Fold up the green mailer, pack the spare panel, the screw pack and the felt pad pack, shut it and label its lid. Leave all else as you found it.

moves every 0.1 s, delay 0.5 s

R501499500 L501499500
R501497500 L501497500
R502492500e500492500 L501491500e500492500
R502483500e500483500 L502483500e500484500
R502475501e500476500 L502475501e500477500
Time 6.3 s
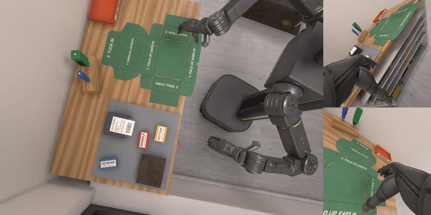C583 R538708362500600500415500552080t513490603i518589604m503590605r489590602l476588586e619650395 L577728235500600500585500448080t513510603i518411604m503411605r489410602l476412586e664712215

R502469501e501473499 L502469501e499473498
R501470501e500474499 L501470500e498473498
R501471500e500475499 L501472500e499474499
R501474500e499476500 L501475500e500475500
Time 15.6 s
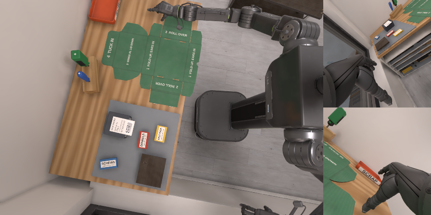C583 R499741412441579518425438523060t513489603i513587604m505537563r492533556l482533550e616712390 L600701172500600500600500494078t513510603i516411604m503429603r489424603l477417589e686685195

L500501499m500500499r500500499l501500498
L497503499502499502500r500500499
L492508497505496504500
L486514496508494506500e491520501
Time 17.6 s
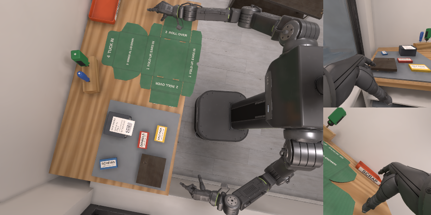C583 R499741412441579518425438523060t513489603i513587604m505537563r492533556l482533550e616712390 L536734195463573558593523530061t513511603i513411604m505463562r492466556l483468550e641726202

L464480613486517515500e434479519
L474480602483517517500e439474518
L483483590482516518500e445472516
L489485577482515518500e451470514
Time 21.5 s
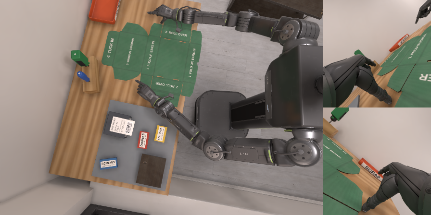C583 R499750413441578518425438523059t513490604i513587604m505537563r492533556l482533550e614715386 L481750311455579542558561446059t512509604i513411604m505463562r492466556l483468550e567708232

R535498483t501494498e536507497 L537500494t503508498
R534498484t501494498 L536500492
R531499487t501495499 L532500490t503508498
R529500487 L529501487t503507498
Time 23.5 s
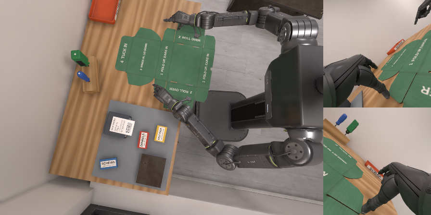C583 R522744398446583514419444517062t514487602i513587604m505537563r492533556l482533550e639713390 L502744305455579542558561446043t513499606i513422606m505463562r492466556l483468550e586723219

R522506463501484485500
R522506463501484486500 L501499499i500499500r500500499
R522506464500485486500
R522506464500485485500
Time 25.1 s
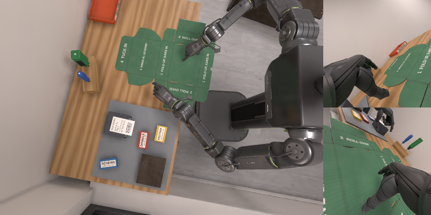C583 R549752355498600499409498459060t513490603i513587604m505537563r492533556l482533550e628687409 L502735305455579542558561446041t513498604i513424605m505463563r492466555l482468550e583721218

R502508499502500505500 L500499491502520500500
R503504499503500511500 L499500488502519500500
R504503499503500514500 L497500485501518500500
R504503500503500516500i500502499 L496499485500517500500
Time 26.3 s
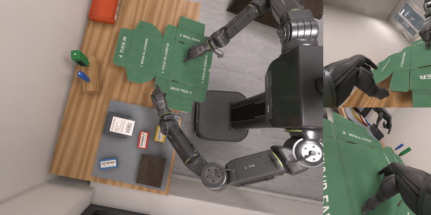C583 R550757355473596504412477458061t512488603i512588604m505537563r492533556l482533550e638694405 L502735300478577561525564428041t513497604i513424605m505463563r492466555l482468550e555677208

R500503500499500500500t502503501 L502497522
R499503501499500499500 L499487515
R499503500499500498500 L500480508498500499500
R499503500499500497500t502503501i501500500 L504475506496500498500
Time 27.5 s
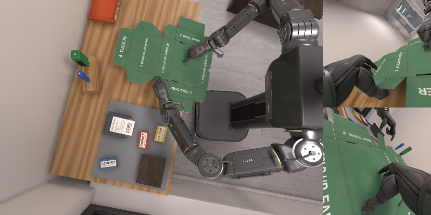C583 R550757355476597504411480458062t512489603i513590603m505537563r492533556l482533550e637693405 L505737312480581556527559424042t513498604i513424605m505463563r492466555l482468550e553679216

L505516536493500498500
Rt502505501 L505519532493500498500t502498500
Ri500498500 L505520526493499498500t501498500
Rt502505501 L504520520494499498500e511505540
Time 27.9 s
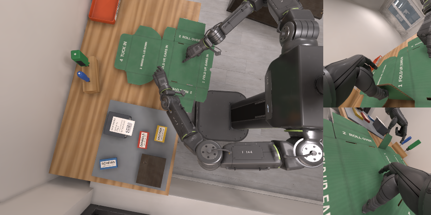C583 R550757355491600501409492459062t512488603i513590603m505537563r492533556l482533550e631690407 L505736325483586549528552419041t512498604i513424605m505463563r492466555l482468550e550675228

Ri500496501 L503520514494500498500e512507535
Rt501505501i499494502 L502517510494500498500e512507531
Rt501504500i499492502 L501511506495500499500t501500499
Ri500491503 L501502500498499500500
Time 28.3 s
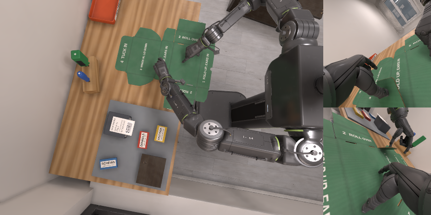C583 R550757355499600499409498459062t513489603i513590603m505537563r492533556l482533550e628689408 L506742339486590540530543415040t513497605i513424605m505463563r492466555l482468550e550674246

Ri500490503 L500487488501497501500
Ri501489503 L500472475503496501500
Rt502504501i501489503 L505465464505495502500
Rt501504501i500489503 L515468459505494502500t500501500
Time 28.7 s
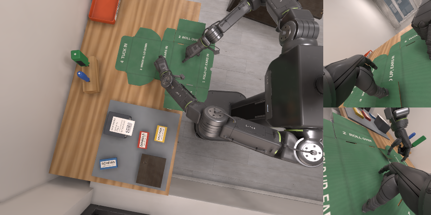C583 R550757355499600499409499459061t513490603i513589603m505537563r492533556l482533550e628689408 L507749344489594534531535412039t513496605i513424605m505463563r492466555l482468550e554675259

L529477462506494502500e504534421
R502502500i501491502 L541485469506495503500
R502493500 L550493477506495503500
R500484500500499500500t501504501i501494501 L554497482506495503500
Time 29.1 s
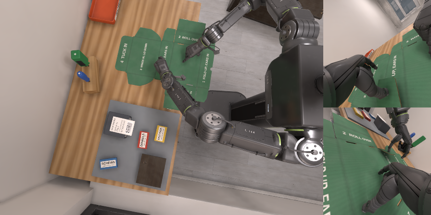C583 R550757355498600499409498459059t513489602i513586605m505537563r492533556l482533550e628689408 L507744340487593534534536413039t513496604i513424605m505463563r492466555l482468550e552673253

R493482500500493500500t500500501i500499500 L556500486505495503500
R486486500501486500500t499497500i500509498 L557502489505495503500
R480491500501481500500i500511497 L558504494505495502500e536542486
R478494500500479500500i500509498 L558505498505495502500e537540494
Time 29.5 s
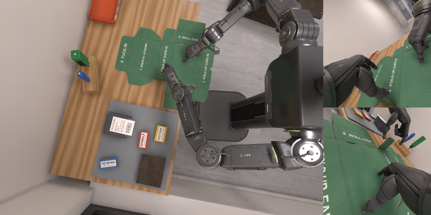C583 R550757355498600499409498459056t513490603i513582606m505537563r492533556l482533550e628689408 L518737328482591539539543418040t513496604i513424605m505463563r492466555l482468550e552683225

R478499499500478500500i500505499 L558506503505495502500e538539501
R479505498500478500500 L558507506504495502500e540539506
R479509496501478499500 L558507508504495502500e542537510
R480511496501479499500 L558508509504494503500e544534513
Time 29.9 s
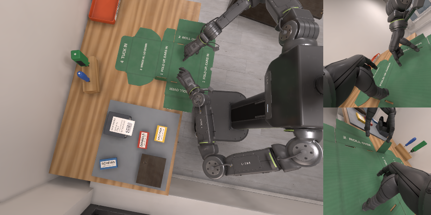C583 R547752355499600499414499449056t513491603i513582606m505537563r492533556l482533550e626686409 L537737323476587542542549423040t513496604i513424605m505463563r492466555l482468550e564701213

R486512497501485500500 L556511509504494503500
R494512498 L553516509504495503500
R499513499 L541528508504497503500
R501513499 L527538507504498503500e536514506
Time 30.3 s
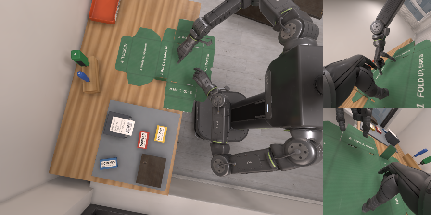C583 R538753355500600499430499428060t513490603i513588604m505537563r492533556l482533550e618689407 L557739325471584545545554429040t513496604i513424605m505463563r492466555l482468550e577715212

R501511499 L513531504
Ri500502499 L504517502
hold
hold
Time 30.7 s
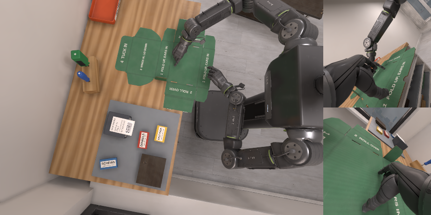C583 R534757354500600500443500418060t513490603i513587604m505537563r492533556l482533550e611694402 L576744329465581547548558435040t513496604i513424605m505463563r492466555l482468550e594726217

Ri500503499
Rt501503501i500504499
hold
Ri501504499 L498500500
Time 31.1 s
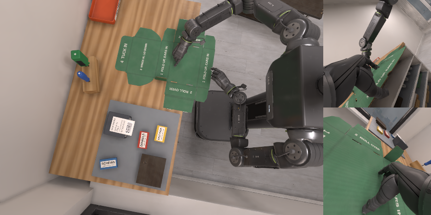C583 R534757354499600500443500418061t512488602i512587604m505537563r492533556l482533550e611695402 L581753330462579549548562437040t513496604i513424605m505463563r492466555l482468550e603730219

Rt502504501 L496501501
hold
hold
hold
Rt502505501 L499502500501500500500
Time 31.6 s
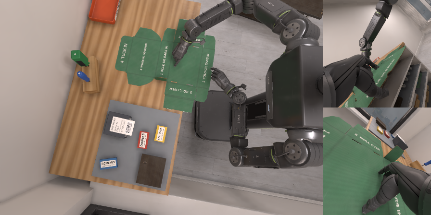C583 R534757354499600500443499418062t512488603i512588604m505537563r492533556l482533550e611695402 L581753330463579549548561437040t513496604i513424605m505463563r492466555l482468550e603730219

Ri501501500 L496512500502500501500
L491523501503500502500
Rt501505501 L481521503
Ri500499500 L474511505
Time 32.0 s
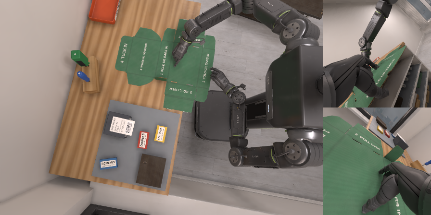C583 R534758354500600501443500418062t513489603i513590603m505537563r492533556l482533550e611695402 L581754330463579549548561437040t513496604i513424605m505463563r492466555l482468550e603730219

L477493504e483496503
L487480502e483495500
Ri500498501 L494472500e483494498
Ri500497501 L495468501498500499500t499500501
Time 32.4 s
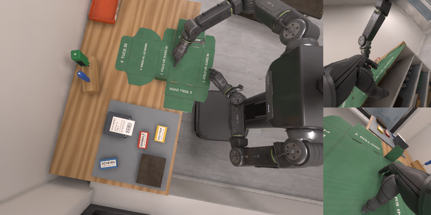C583 R534758354500600501443501418062t513489603i513591603m505537563r492533556l482533550e610695402 L579758331461577551547564439040t513496604i513424605m505463563r492466555l482468550e605731219

L490467502497500498500t498499501
Ri501497501 L484466504496500497500t497497501
Ri501496502 L477469506496500497500t496493501
L471473507495501497500t496492501
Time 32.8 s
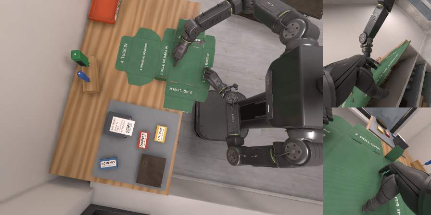C583 R534758354500600501443501418062t513489603i513591603m505537563r492533556l482533550e610695402 L572757332461577551546564439040t514497604i513424605m505463563r492466555l482468550e601730220

L465480508495501496500t496491501e463481511
Ri502495502 L461487509495500496500t496491500e465480512
L460496509496500497500t496490500e471482511
L460504508497500498500t496489500e478485510
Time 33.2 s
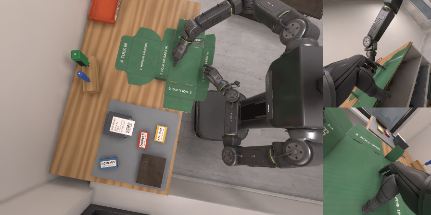C583 R534758354500600501443501418062t513489603i512591603m505537563r492533556l482533550e610695402 L569745333463579548548561437046t515503604i513424605m505463563r492466555l482468550e594727221

L465511508498500499500e484489509
Rt501505501 L470514506498500499500t496490500e489492508
Ri501495502 L477515504t496490500
L484514503
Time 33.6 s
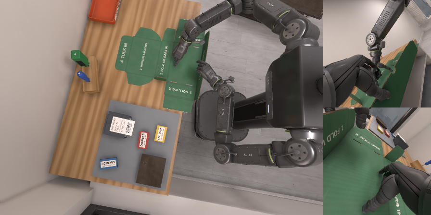C583 R534758354500600501443501418062t513489602i512590603m505537563r492533556l482533550e610695402 L557738335467584544551555434044t514501604i513424605m505463563r492466555l482468550e582721224

L489511502t495491500
Ri502494502 L492509500499500500500
L502501491498500499500t493491500
Rt503505501i503494502 L512494480496500498500t492491500
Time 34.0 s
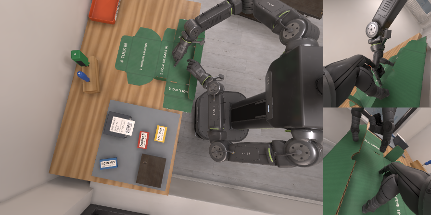C583 R533758354500600501443501418062t513489602i513590603m505537563r492533556l482533550e610695402 L546742338469585542552552432040t514497604i513424605m505463563r492466555l482468550e576717228

Rt503505501i503494502 L520494468496500498500t491494500
L524498460496500497500t493499500
Ri501493502 L524505457495500497500t495502500e509498461
L521510456495500497500t497503500e510496461
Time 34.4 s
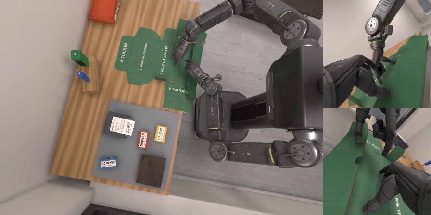C583 R534758354499600501443501418062t511489602i511590603m505537563r492533556l482533550e610695401 L545743337470586540552550431040t516497604i513424605m505463563r492466555l482468550e574716229

L513516456495498496500t499504500e512495461
Ri501492502 L505521455496497496500t501504500e514495462
Rt501505501i501491503 L500524455495495496500t502504500e515494464
Ri501490503 L497523458496495497500t504504500e514493468
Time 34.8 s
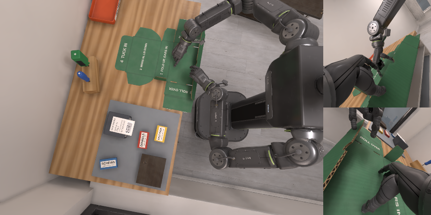C583 R533757354500600501443500418062t514489602i514590603m505537563r492533556l482533550e610695402 L552741326473589536555545429033t509489604i513424605m505463563r492466555l482468550e575716220

Ri500488503 L497516471497496498500t504503500e509495479
Ri500487503 Le504497490
Rt501506501i501486503
Rt501506501i501486503
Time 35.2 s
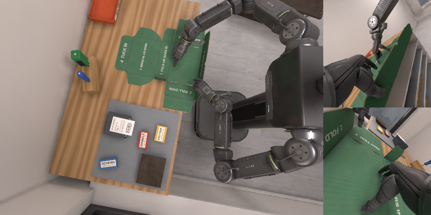C583 R533757354500600500443500418062t513488602i514590603m505537563r492533556l482533550e611695402 L557747310476592530558538428037t508493604i513424605m505463563r492466555l482468550e580714206

hold
hold
hold
L500501501
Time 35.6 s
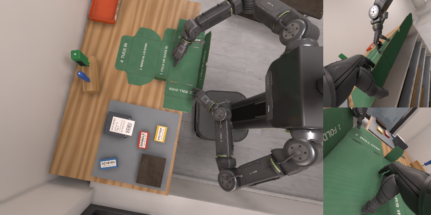C583 R533757354499600500443500418063t513488602i513589603m505537563r492533556l482533550e611695402 L556752300477594526562535430040t512497604i513424605m505463563r492466555l482468550e583712197

hold
hold
hold
Rt500506501
hold
hold
hold
L500500501
Rt500507502
hold
L500500500
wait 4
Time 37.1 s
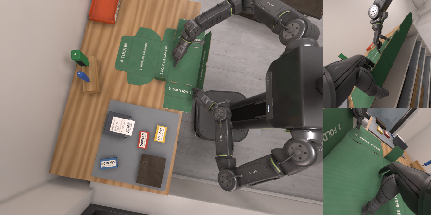C583 R533757354499600500443499418063t513487602i513589603m505537563r492533556l482533550e611695402 L556752301477594526562535430040t512497604i513424605m505463563r492466555l482468550e583712198

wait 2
Rt500507501 L484497501498501498500
L469494503497501497500
L459490510495500495500
L460489518494498495500
Rt500506501 L464490527493497494500
L470491534493497494500
L479493540493497494500e473489549
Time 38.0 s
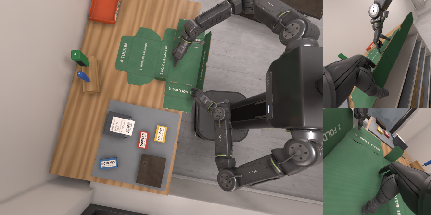C583 R533757354499600500443499418063t512487602i513589603m505537563r492533556l482533550e611695402 L553752301478594525562533429040t512497604i513424605m505463563r492466555l482468550e582712198

L488495543493497494500
Rt500506501 L499499544493497494500
L508502544493498494500t501499500
L518506540493498494500
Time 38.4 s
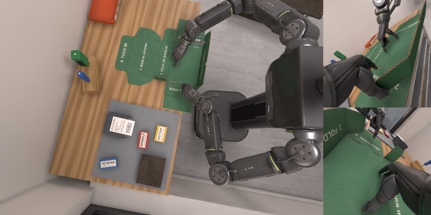C583 R533757354499600500443500418062t512488602i513589603m505537563r492533556l482533550e611695402 L540749307484597518565524428041t512497604i513424605m505463563r492466555l482468550e571706206

L525509535493497494500
L532512527494497494500e507506536
L534513519494497494500e508506527
L525509510
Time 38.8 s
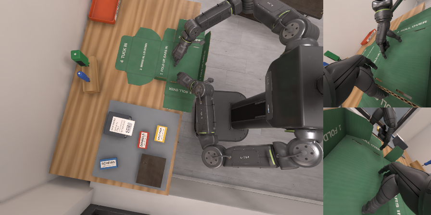C583 R533757354499600500443500418062t513488602i513589603m505537563r492533556l482533550e611695402 L536747322492599509569512429041t512497604i513424605m505463563r492466555l482468550e563703224

L511503503
Rt500507501 L492491494500500500500
L478479485502501501500
L474469478502502502500
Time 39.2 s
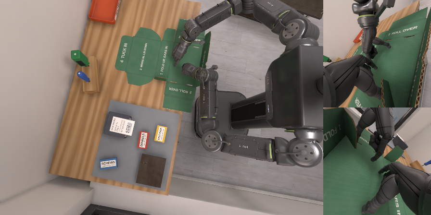C583 R533757354499600500443500418062t513488602i513589603m505537563r492533556l482533550e611695402 L546751333499600500572501431040t512497604i513424605m505463563r492466555l482468550e564705240

L478463474502502502500e484481471
Rt499507502 L486460472502502501500t500501500e480472469
L493461473501502501500e479465470
Ri500487503 L498473481e485472479
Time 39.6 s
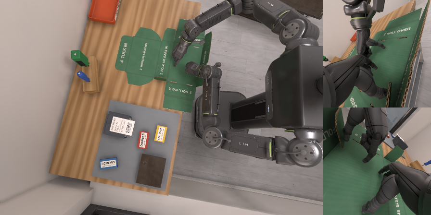C583 R533757354499600500443500418062t513488602i513589603m505537563r492533556l482533550e611695402 L548750334501600498573498431040t513496604i513424605m505463563r492466555l482468550e565705243

Rt499506501 Le492484490
L500496498
Rt500505500
hold
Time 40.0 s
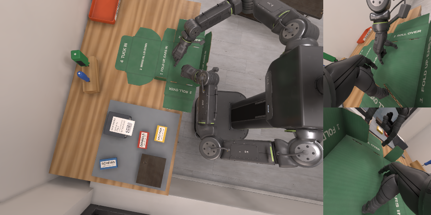C583 R533757354500600500443500418062t513488602i513589603m505537563r492533556l482533550e611695402 L541737325499600501571502430040t513497604i513424605m505463563r492466555l482468550e559699233

L500501500
Rt500506501
hold
hold
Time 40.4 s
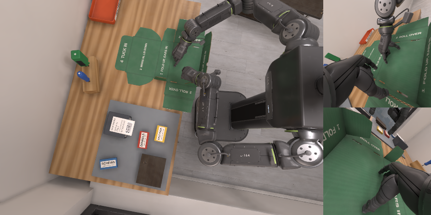C583 R533757354500600500443500418061t512489602i513589603m505537563r492533556l482533550e611695402 L541732321498600501570502429040t513497604i513424605m505463563r492466555l482468550e556691228

Lt500502500i501498500m500500504r500500501
Rt500507502 Lt500506500i502493500m499496519r500501513l501502505
Lt500511500i504490500m498477537r499492534l500498524
Lt500511499i504489499m498457537r497464545l497476539
Ri501487503 Lt500508499m499451523r497444533l494451533
Lm500470507r499452514l495450514
